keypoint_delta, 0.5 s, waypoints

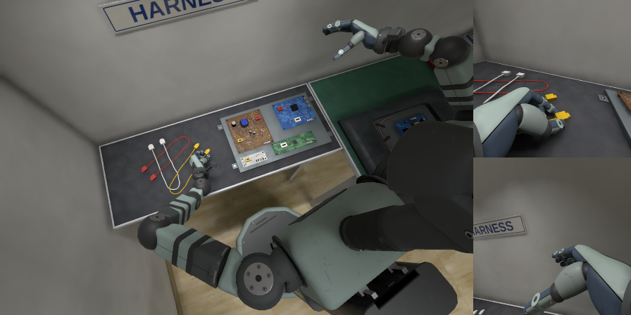R 277 528 549, -87 48 -12, -19 -9 98, 81, tips 13 -10 103, 18 89 104, 3 90 105, -11 90 102. L -126 982 381, 43 61 67, 86 -3 -51, 4, tips 13 -28 105, 13 -52 106, 5 -37 57, -8 -34 51. Base. Camera 985, 1 94 35, 100 -1 0

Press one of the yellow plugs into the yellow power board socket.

R500500500 L503446501495501501503501496t500493498i501508497m500500497r500499497 B500500500
